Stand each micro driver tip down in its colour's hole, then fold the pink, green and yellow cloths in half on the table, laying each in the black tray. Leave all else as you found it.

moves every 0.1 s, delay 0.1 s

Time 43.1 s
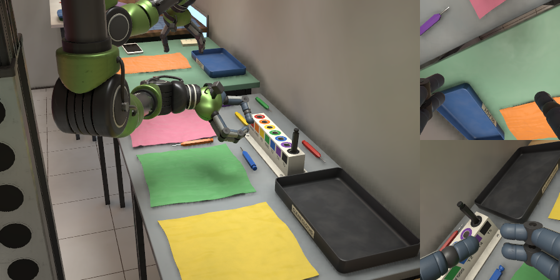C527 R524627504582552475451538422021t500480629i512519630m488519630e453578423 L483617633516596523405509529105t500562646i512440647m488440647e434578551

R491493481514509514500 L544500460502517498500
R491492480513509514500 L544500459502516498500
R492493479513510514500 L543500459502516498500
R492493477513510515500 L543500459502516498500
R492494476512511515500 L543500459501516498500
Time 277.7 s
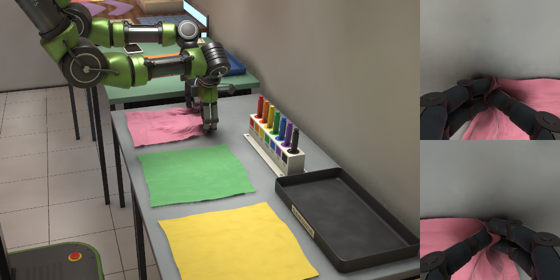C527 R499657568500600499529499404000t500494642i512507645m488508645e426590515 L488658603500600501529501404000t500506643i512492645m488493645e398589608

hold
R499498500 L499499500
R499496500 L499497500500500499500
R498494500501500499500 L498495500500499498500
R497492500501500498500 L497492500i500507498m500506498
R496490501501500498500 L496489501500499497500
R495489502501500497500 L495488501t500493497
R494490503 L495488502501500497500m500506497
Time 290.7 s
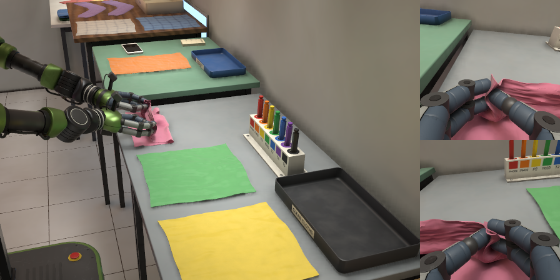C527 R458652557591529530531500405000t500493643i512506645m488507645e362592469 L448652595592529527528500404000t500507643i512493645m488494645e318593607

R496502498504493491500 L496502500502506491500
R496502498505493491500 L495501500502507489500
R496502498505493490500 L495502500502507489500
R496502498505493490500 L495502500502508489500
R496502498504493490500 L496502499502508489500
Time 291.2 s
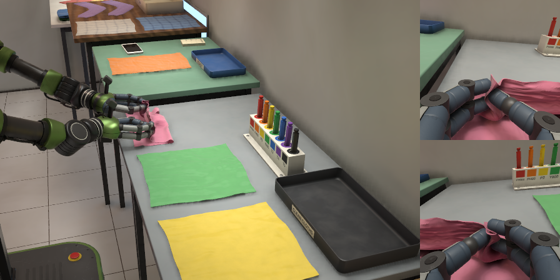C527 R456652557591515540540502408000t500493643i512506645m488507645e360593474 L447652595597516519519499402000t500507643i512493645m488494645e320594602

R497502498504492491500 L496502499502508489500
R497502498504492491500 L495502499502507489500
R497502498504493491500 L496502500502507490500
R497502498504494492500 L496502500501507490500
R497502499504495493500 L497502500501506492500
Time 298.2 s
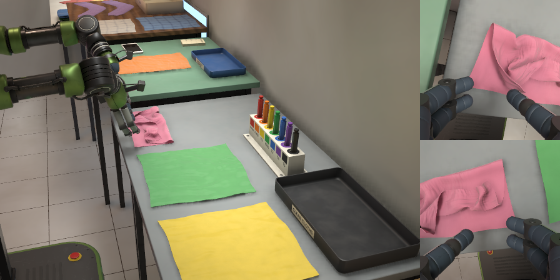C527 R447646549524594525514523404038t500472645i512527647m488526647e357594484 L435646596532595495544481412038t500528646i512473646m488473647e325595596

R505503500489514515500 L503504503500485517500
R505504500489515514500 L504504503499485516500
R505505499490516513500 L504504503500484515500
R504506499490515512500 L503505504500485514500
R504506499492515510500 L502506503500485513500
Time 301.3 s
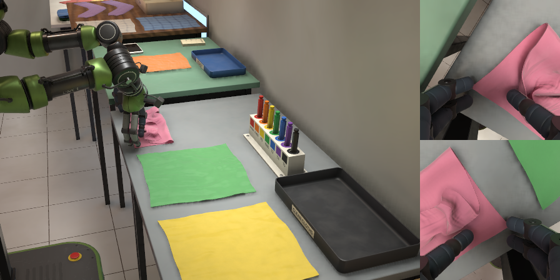C527 R450656549500600499478499402038t500472645i512527647m488526647e372598488 L437656598500600500573500432038t500528646i512473646m488473647e338599601

L499501500
hold
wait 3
R500501500 L499501500
R500502500 L499502500
R499503500 L499503500
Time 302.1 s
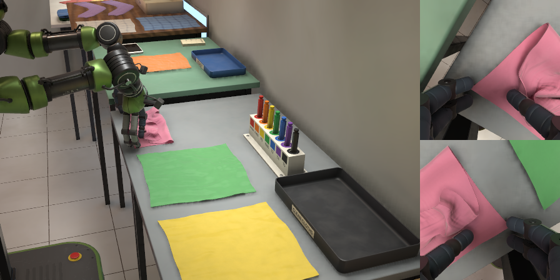C527 R450657549500600499477499403038t500472645i512527647m488526647e372598488 L437657598500600500573500432038t500528646i512473646m488473647e338599601

R499503499 L499503499
R499504499 L499503499
R499504499 L499504500
R499504500 L499503500
R499504500 L499502499
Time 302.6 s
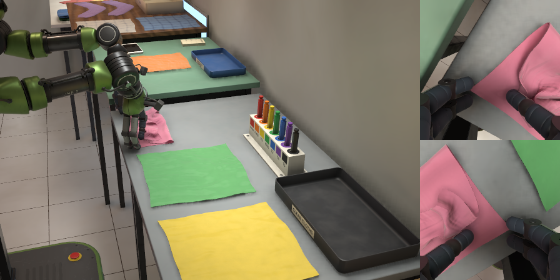C527 R450658549500600500477500403037t500472645i512527647m488526647e372598488 L437658598500600500573500432038t500528645i512473646m488473647e338599601

R499503502 L500502498
R498503503 L500502496
R498503504t500498501 L500502495
R497502504i500499500 L500502494
R497502505 L501502494t500503501
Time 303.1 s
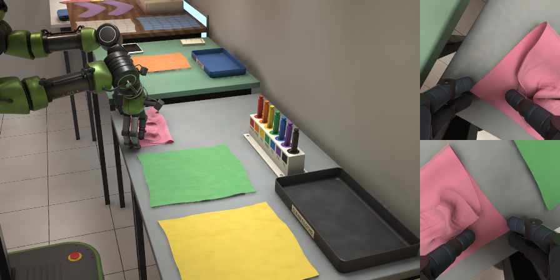C527 R450658549500600499477499403036t500475645i512528647m488529647e372599488 L437658597500600500573500432037t500526645i512473646m488472647e338599601

R497502505t500496502 L501502494m500502500
R497503506t500495502 L501502494t500504501
Rm500498500 Lt500505501
R497503503t500492501 Lm500503500
L500502498t500506501
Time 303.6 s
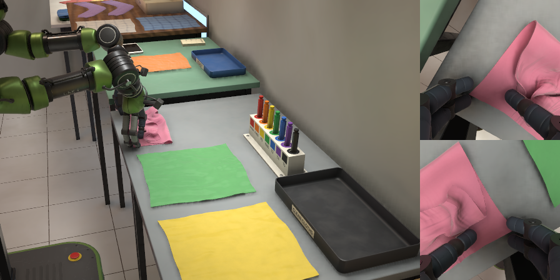C527 R449658551500600499477499403034t500476645i512527647m488528647e373599488 L438658596500600500573500432037t500526645i512473646m488471647e339599601

Rt500491502 Lm500504500
Rt500491502 Lm500504499
Lt500505501
Rt500491501 Lt500505501
Rt500500501i500496500m500495500 Lt500499501i500503500m500504500
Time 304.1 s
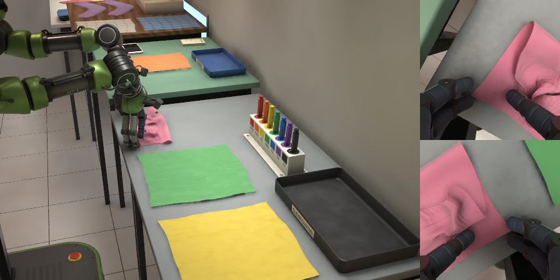C527 R449658551500600499477500403036t500473645i512527647m488527647e373599487 L438658596500600500573500432036t500527645i512473646m488475646e339599601

Rt500503501i500495500 Lt500496500i500504500
R499502501t500504500i500495500m500494500 Lt500496500i500504500m500504500
Rt500505500i500495500m500494500 Lt500495500i500504500m500504500
Rt500505500i500495500m500494500 L499503500i500504500m500504500
Rt500502500i500495500m500494500 Lt500501500i500504500m500504500
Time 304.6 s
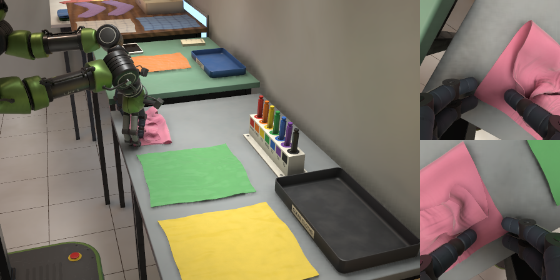C527 R449657552500600500477500403026t500476646i512520647m488519647e373599488 L438657595501600500573499432028t500525646i512478646m488480646e339599601

R498503498t500500499i500495500m500494500 L498503500t500501500i500504501m500504501
Ri500495500m500494500 Li500504500m500504500
Ri500495500m500494500 L498502500i500505500m500505500
R498503499t500500501i500494500m500494500 Li500505500m500505500
Ri500494500m500494500 Li500505500m500505500
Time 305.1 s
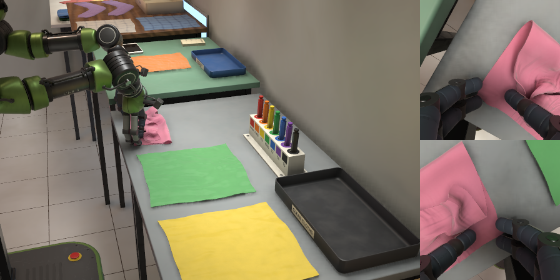C527 R449658551500600499477499403021t500475645i512513647m488513647e373599488 L438658595501600500573500432023t500526645i512484647m488486647e339599601

Ri500494499m500493499 L499503500i500505500m500505500
Ri500494500m500492499 Li500505500m500506500
R499503500i500495500m500493499 Li500505500
Rt500499500i500495500m500494500 Li500505500m500507499
Ri500494500m500495500 L500502499i500505500m500507499
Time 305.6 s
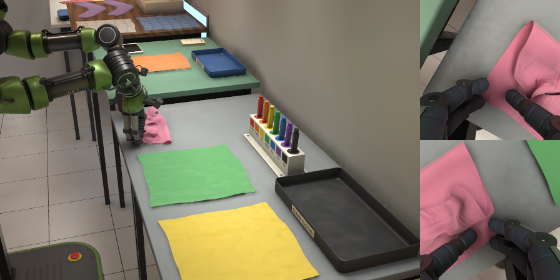C527 R449657552500600500477500403012t500476646i512506647m488504647e373599488 L438657596500600500573500432020t500527646i512491647m488488648e339599601

Rt500501500i500499500m500499500 Li500505500m500507499
Rt500507499i500496498m500497498 Li500506500m500507499
R498504500t500512497i500493496m500493496 Li500506500m500506500
R498503499t500515495i500491495m500491495 L499502500m500506500
Li500502499m500503500
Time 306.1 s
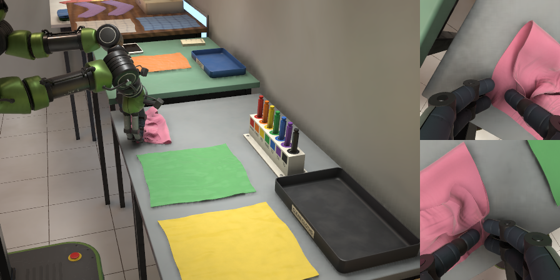C527 R449658552500600500477500403000t500483644i512499644m488498644e373599488 L438657596500600500573500432012t500526646i512497647m488496647e339599601

Rt500509497i500494498m500495498 Lt500493499i500506498m500504498
R499502499 Lt500488497i500509496m500506496
R499503500 Lt500485495i500510495m500509495
Li500508496
L499502500t500492497m500505498
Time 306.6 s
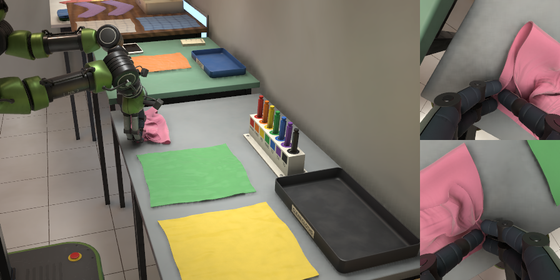C527 R449658551500600499477499403000t500484644i512499645m488498644e373599487 L438658595500600500573500432000t500517643i512504644m488505643e339599601

Rm500494497
R499502499i500494497 L499502500
L499502500
hold
R499503500 L499503500
hold
L499502500
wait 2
R499500500 L499500500
R499498500 L499497500
R499494500 L499493500
R499489499 L499489500
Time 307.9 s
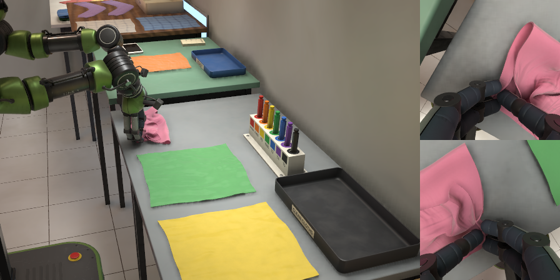C527 R449658551500600499477499403000t500484644i512499645m488498644e373599487 L438658595500600500573500432000t500517643i512504644m488506643e339599601

R499485499 L499485500
R500483499 L499483500
R500482499 L499483501
R501482499 L499482501
R501482499 L499482501
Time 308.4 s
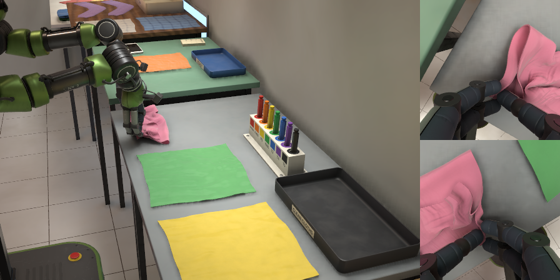C527 R449652551500600499477499403000t500484644i512499645m488498644e373599488 L437652596500600500573500432000t500517643i512504645m488506643e339599601

R500482498500499500500 L499482501
R500482498 L499482501500500501500
R500482498 L499482502
R501483498 L499483502
R501484498 L499485502
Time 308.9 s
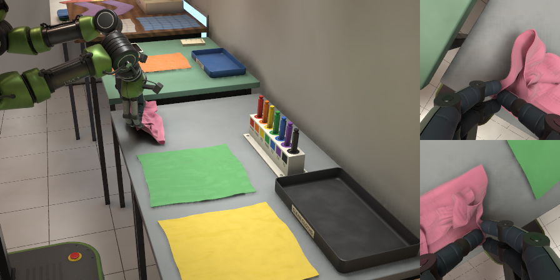C527 R449645551500600499478499402000t500484644i512499645m488498644e373599488 L437645596499600500573501432000t500517643i512504645m488506643e340599601

R500487499 L499488501
R500490499 L499490500
hold
R500496499501500500500
hold
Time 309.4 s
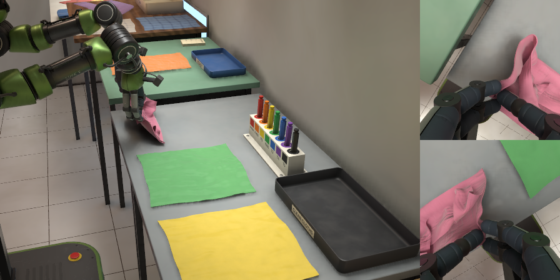C527 R450641550500600499478499402000t500484644i512499645m488498644e374599489 L437641597499600500573501432000t500517643i512504645m488506643e340599601

R499499500 L499499500
hold
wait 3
R499496500e501497500 L499496500e499497500
R499491500e501491500 L499490500e499491500
R499482500e501483500 L499482500e499483500
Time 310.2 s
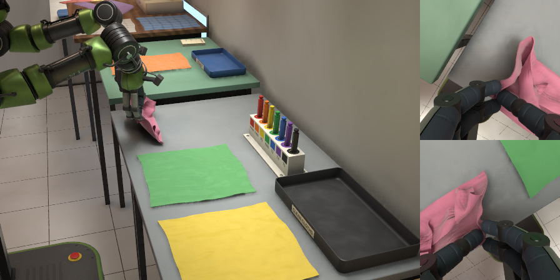C527 R450640550499600500478500402000t500484644i512499645m488498644e374598489 L437640597499600500573501432000t500517643i512504645m488506643e340598601

R499475499e501477500 L499475499e500477500
R499468499e501474501 L499468499e501474500
R499468499e501473501 L499468499e501473500
R499469500e501473501 L499469500e500473500
R499471500e501473501 L499472500e500473500
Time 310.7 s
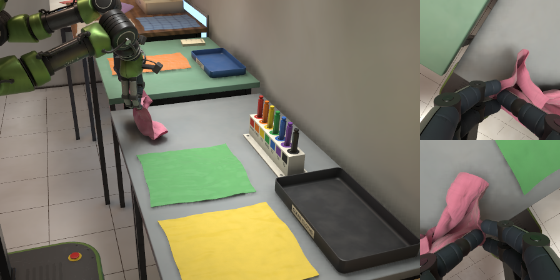C527 R450629550500600500478500402000t500484644i512499645m488498644e374588489 L437629597499600500573501432000t500517643i512504645m488506643e340589601

R499472500e501473501 L499472500e500473500
R499473500e501473500 L499473500e500473500
R499473500e501473500 L499473500e500473500
R499473500e501473500 L499473500e500473500
R499472499e501473500 L499473499e500473500
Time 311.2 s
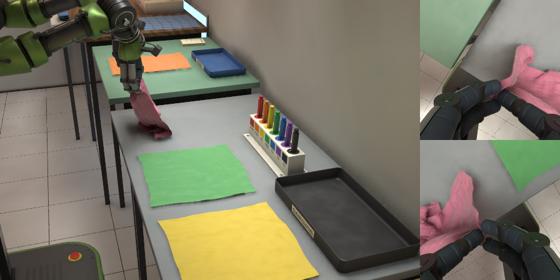C527 R450618550500600500478500402000t500484644i512499645m488498644e374578489 L437619597499600500573501432000t500517643i512504645m488506643e341578601

R499473499e500473500 L499473499e500473500
R499473499e500473500 L499473499e500473500
R499473500e500473500 L499473500e500473500
R499473500e501473500 L499473500e500473500
R499475500e500473500 L499475500e499473500
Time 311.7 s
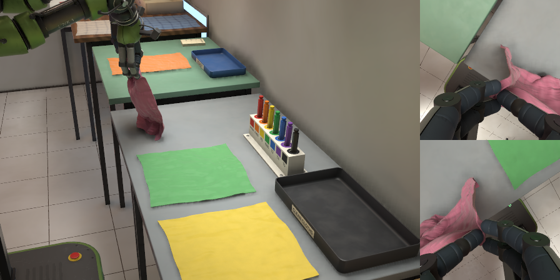C527 R450608550500600500478500402000t500484644i512499645m488498644e374567489 L437608597499600500573501432000t500517643i512504645m488506643e341567601

R499481500e500474500 L499480500e498473500
R499488499
hold
hold
hold
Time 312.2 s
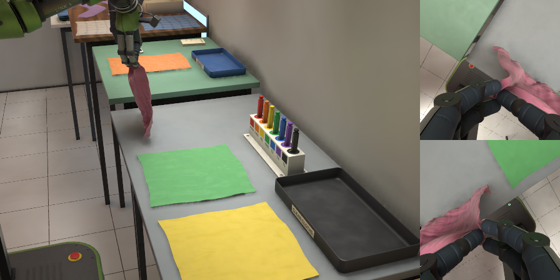C527 R450602550500600500478500402000t500484644i512499645m488498644e373560489 L437602597499600500573501432000t500517643i512504645m488506643e340561601

hold
R499499500
hold
hold
hold
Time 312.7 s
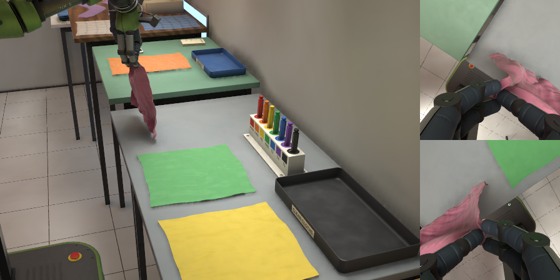C527 R450602550500600500478500402000t500484644i512499645m488498644e373560489 L437602597499600500573501432000t500517643i512504645m488506643e340561601

hold
hold
hold
hold
hold
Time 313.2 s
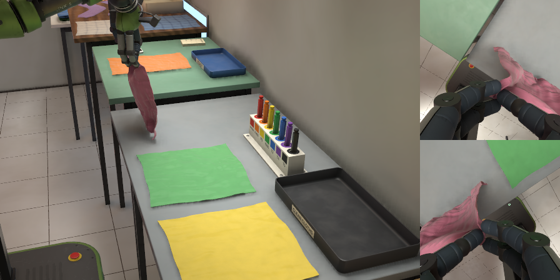C527 R450602550500600500478500402000t500484644i512499645m488498644e374560489 L437602597499600500573501432000t500517643i512504645m488506643e340561601

hold
hold
hold
hold
hold
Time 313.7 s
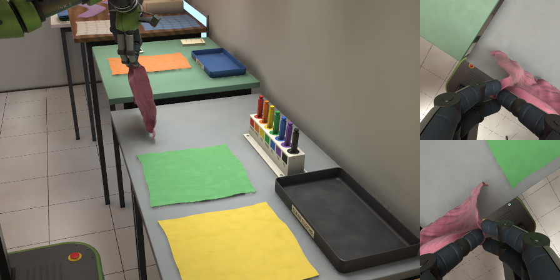C527 R450602550500600500478500402000t500484644i512499645m488498644e374560489 L437602597499600500573501432000t500517643i512504645m488506643e340561601

hold
hold
hold
hold
hold
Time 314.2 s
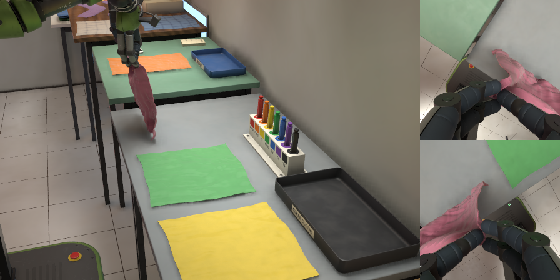C527 R450602550500600500478500402000t500484644i512499645m488498644e374560489 L437602597499600500573501432000t500517643i512504645m488506643e340561601

hold
hold
hold
hold
hold
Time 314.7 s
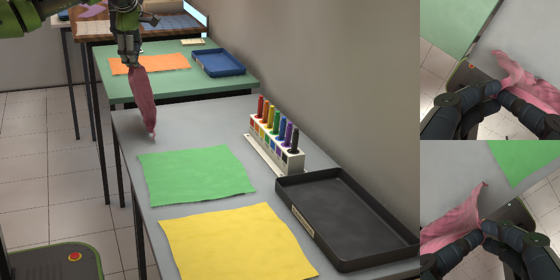C527 R450602550500600500478500402000t500484644i512499645m488498644e374560489 L437602597499600500573501432000t500517643i512504645m488506643e340561601

hold
hold
R501502500 L501502500
R503505501 L503505501
R507509502 L506509502
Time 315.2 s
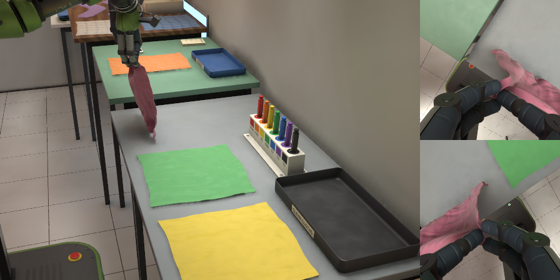C527 R450602550500600500478500402000t500484644i512499645m488498644e374560489 L438603597499600500573501432000t500517643i512504645m488506643e341561601

R510512503 L509512503500501499500
R513515504 L513515504
R515517504 L516517505
R517518505 L517517505
R518517505 L517517505
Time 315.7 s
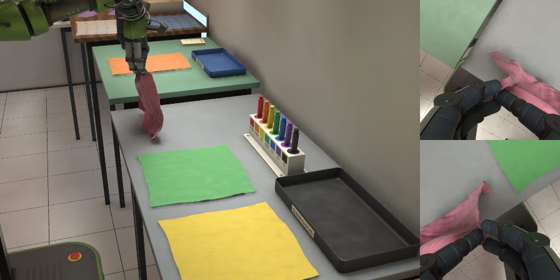C527 R456608552499600500478500402000t500484644i512499645m488498644e378561492 L443609598499600500573500431000t500517643i512504645m488506643e345561601

R518517505 L518516506
R518516505 L518516506
R518516505 L518516506
R519516506 L518516506
R519516506 L518516506
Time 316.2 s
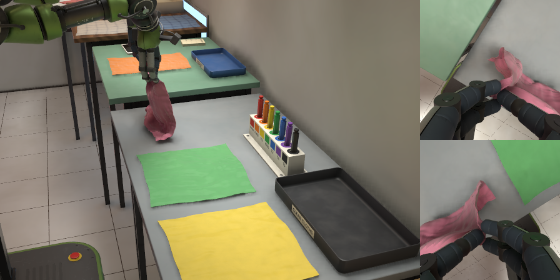C527 R463615554499600500478500402000t500484644i512499645m488498644e384562495 L451615601500600500573500431000t500517643i512504645m488506643e352562602

R519516506 L518516506
R519516505 L519515506
R519515506 L519515506
R519515505 L519515506
R520515506 L519515506
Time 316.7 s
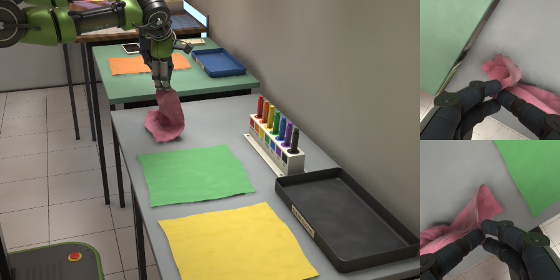C527 R471622557499600500478500402000t500484644i512499645m488498644e391562499 L459622603500600500573500431000t500517643i512504645m488506643e360561603

R520515505 L519515506
R520515506 L519515506
R519515506 L519515506
R519515506 L519514506
R519515505 L519514506
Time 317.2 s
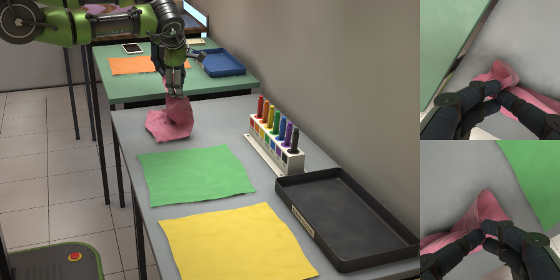C527 R480628559499600500478500402000t500484644i512499645m488498644e399561503 L467628606500600500573500431000t500517643i512504645m488506643e369560605

R519515505 L519514506
R518514505 L518514505
R517512505 L516513505500500499500
R513510504 L513510504
R510507503 L510507503
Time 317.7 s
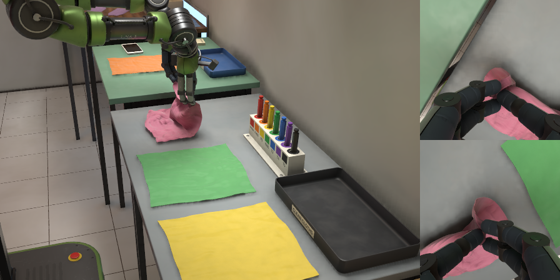C527 R487634561499600500478500402000t500484644i512499645m488498644e407559507 L474634608500600500573500431000t500517643i512504645m488506643e378559606

R506504502 L506504502
hold
hold
hold
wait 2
R501500500 L501499500
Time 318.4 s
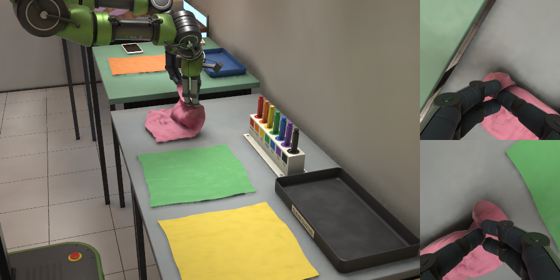C527 R489635562500600500478500402000t500484644i512499645m488498644e409558508 L476635609500600500573500431000t500517643i512504645m488506643e380558607

R503500500 L503500501
R507500501 L506500502
R509500502500501499500 L508501504
R512500503 L511501504
R513501503 L512501505500499500500
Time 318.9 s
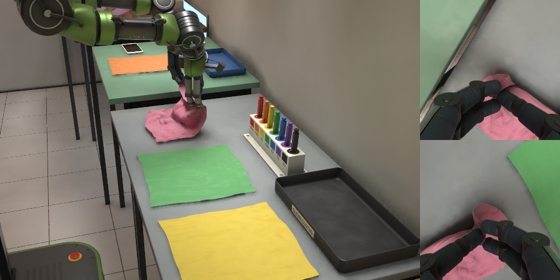C527 R492636562500600500477500403000t500484644i512499645m488498644e412558509 L478636610500600500573500431000t500517643i512504645m488506643e383557607

R513501503 L513501505
R513501503 L511501505
R510501503 L510500504
R508500502 L507500503
L504500501
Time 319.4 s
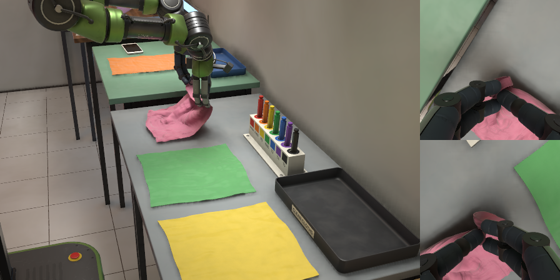C527 R497636564500600500477500403000t500484644i512499645m488498644e417556511 L483636612500600500573500432000t500517643i512504645m488506643e388555609

hold
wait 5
L498499500
hold
hold
hold
